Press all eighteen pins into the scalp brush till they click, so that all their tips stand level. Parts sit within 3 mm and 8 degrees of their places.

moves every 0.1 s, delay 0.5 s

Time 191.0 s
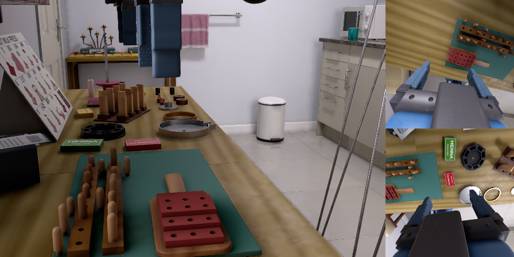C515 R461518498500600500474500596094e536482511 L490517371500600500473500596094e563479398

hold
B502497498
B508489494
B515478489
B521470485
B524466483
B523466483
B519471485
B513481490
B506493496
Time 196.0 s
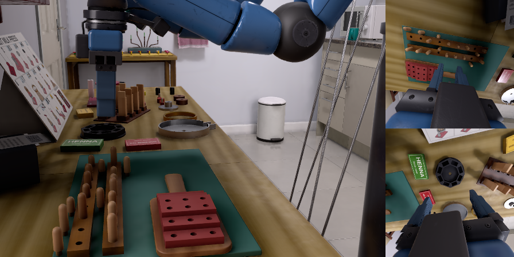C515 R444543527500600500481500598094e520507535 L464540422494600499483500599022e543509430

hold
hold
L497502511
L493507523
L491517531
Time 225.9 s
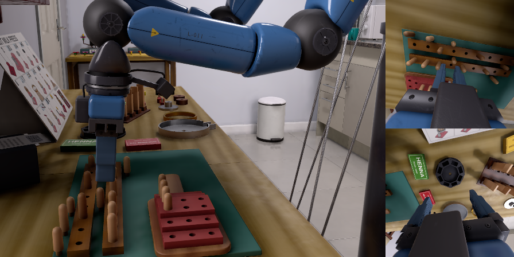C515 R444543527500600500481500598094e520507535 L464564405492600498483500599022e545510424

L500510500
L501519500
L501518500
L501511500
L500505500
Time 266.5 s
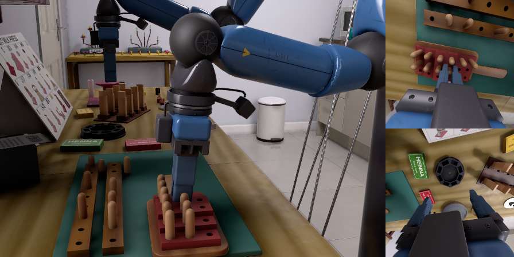C515 R445542527500600500481500598094e520507535 L496569397490599498483500599011e574520427

hold
hold
hold
L500501500
L501503500500500500510
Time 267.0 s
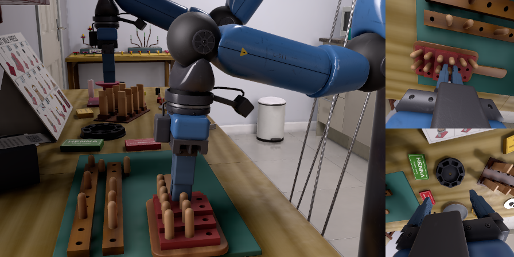C515 R444543527500600500481500598094e520507535 L495568396491600499483500599011e574521427

L501502501500500500505
hold
hold
hold
hold
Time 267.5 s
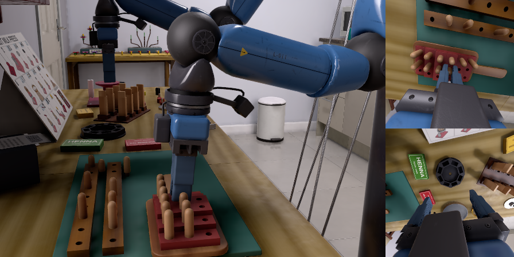C515 R444543527500600500481500598094e520507535 L495569396491600499483500599011e574520427

hold
hold
L500498500
L500488499
L498478501
L487476509
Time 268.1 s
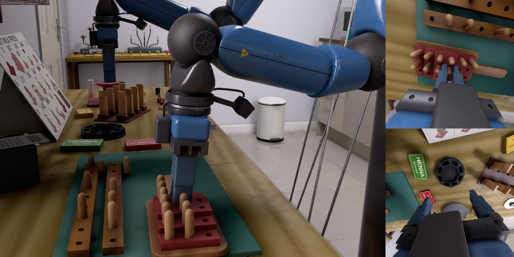C515 R444543527500600500481500598094e520507535 L496569397491600499483500599016e574521427

L474481517500500500506
L464491523
L458501526
L458507526
L462510525
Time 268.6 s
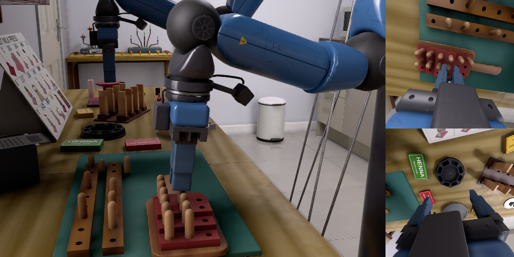C515 R444542527500600500481500598094e520507535 L491560399491600499483500599016e571520427

L470511520
L479510514
L490506507
hold
L500500500
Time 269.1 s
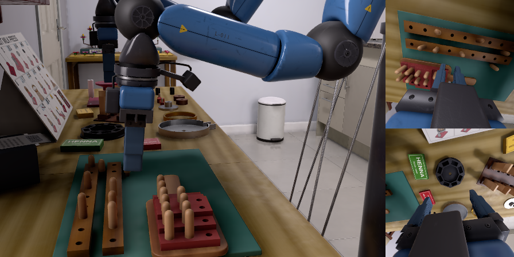C515 R444543527500600500481500598094e520507535 L472562412492600498483500599022e554515427

hold
L500501500
L500510499
L500519499
L501517499
L501511500
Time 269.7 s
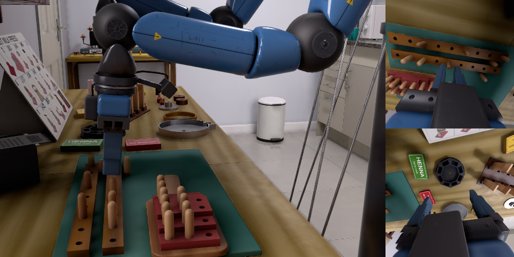C515 R444543527500600500481500598094e520507535 L466565415491600499483500599022e550513428

L500505500
L500501500
hold
L500500500500500500478
hold
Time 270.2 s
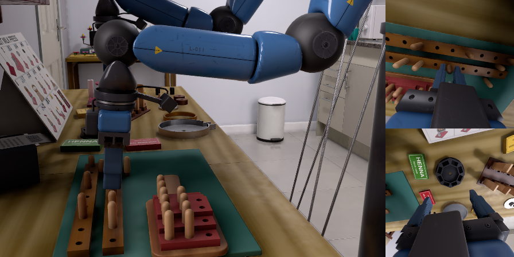C515 R444543527500600500481500598094e520507535 L466572415491600499483500599022e550513428

hold
hold
hold
hold
L501498500
L501488500
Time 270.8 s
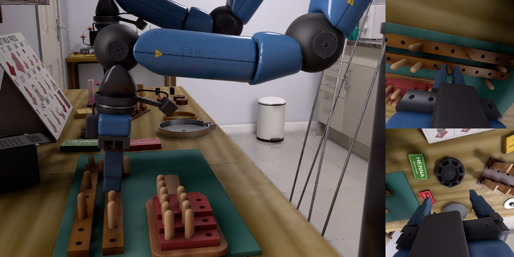C515 R444543527500600500481500598094e520507535 L466573415491600499483500599011e550513428

L502478500
L509470496
L520469491
L531476487
L540485483500501499500
L543493481
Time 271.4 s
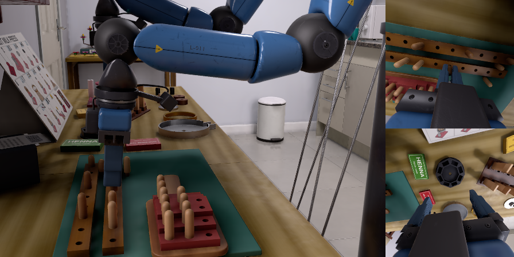C515 R444543527500600500481500598094e520507535 L466567415491600499483500599011e550513428

L542498482
L534502486
L524504490
L513503495
hold
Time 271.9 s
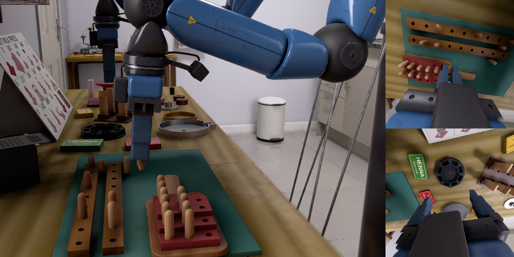C515 R444543527500600500481500598094e520507535 L483556407491600499484500599011e564518427

hold
hold
L500509499
L500518499
L500520499
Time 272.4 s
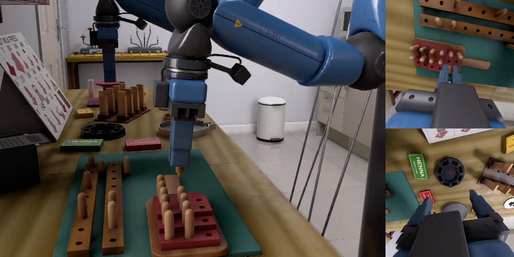C515 R444542527500600500481500598094e520507535 L495557403491600499484500599011e573520428

L500517500
L500513500
L500511500
L500512500
L501514500
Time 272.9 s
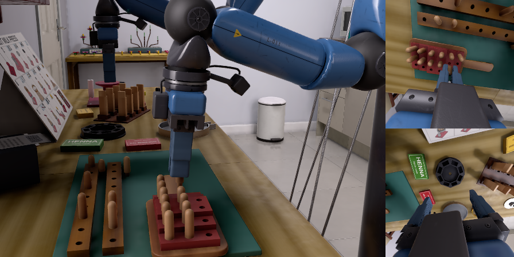C515 R444543527500600500481500598094e520507535 L494564403492600499484500599011e574520428

L501513500
L501508499
L500502499
L500496499
L500495499
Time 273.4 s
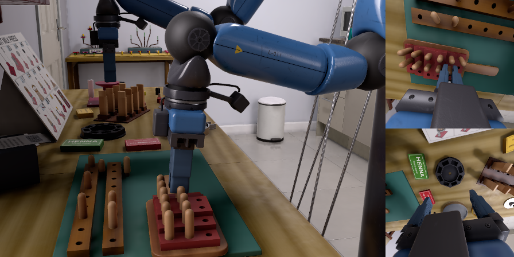C515 R445542527500600500481500598094e520507535 L494569403491600498484500599012e575521429

hold
hold
hold
hold
hold
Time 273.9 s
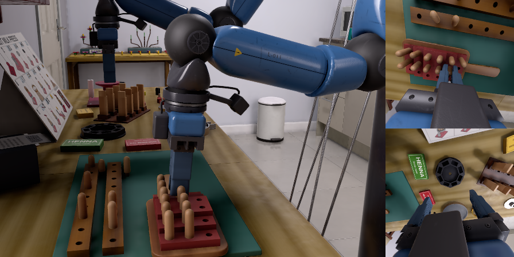C515 R444543527500600500481500598094e520508535 L494569402492600499484500599011e574521429

L500501501
L500504501500500500510
L501503500500500500505
hold
hold
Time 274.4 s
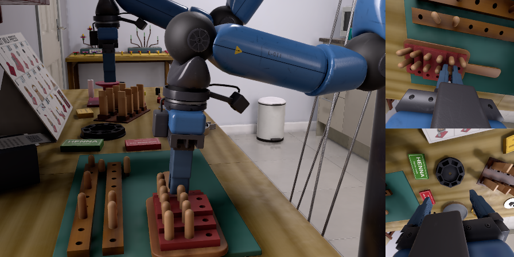C515 R444543527500600500481500598094e520507535 L494568402492600499484500599011e574521429

L500498500
L500490500
L499481500
L493476499
L485476497500500500506
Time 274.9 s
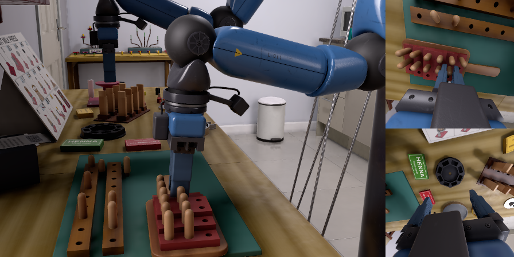C515 R444543527500600500481500598094e520507535 L494569403492600499484500599016e575521429

L474487494
L464498491
L461505490
L463507491
L471508493
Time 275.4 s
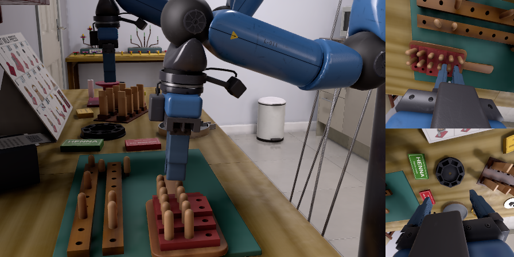C515 R444542527500600500481500598094e520507535 L489559401491600499484500599016e570520427

L480507495
L490504498
hold
hold
hold
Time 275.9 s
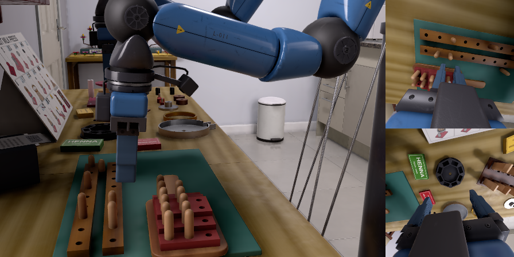C515 R444543527500600500481500598094e520507535 L471562397492600499484500599022e552513422

hold
L501511500
L501522500
L501520500
L500512500
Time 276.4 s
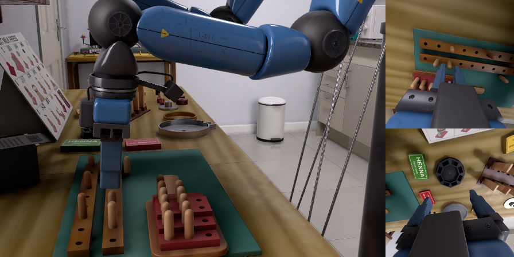C515 R444543527500600500481500598094e520507535 L469563397491600499484500599022e550512421

L500505500
hold
hold
L500500500500500500478
hold
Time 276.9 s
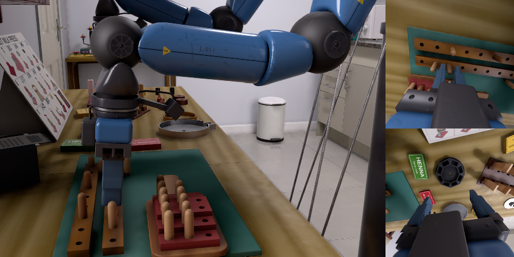C515 R444543527500600500481500598094e520507535 L469571397492600499484500599022e551512421

hold
hold
L501499500
hold
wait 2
L500494500
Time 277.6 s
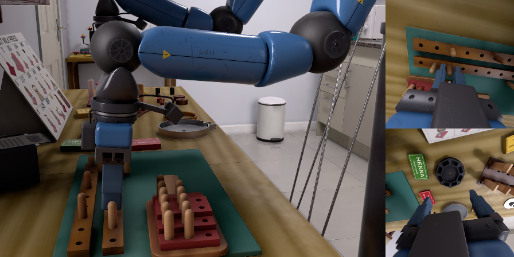C515 R444543527500600500481500598094e520507535 L469571396492600499484500599013e550512421

L500485500
L504476502
L512470506
L521472511
L530480516
L535488518
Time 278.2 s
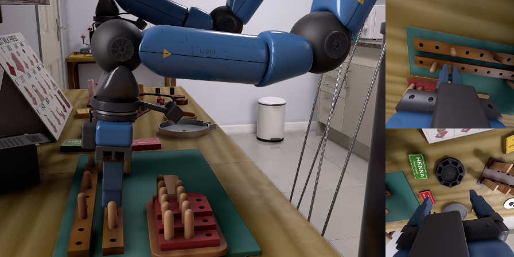C515 R444543527500600500481500598094e520507535 L469568396491600499484500599011e551512421

L537494519
L533498517
L525502513
L515504508
L506502503
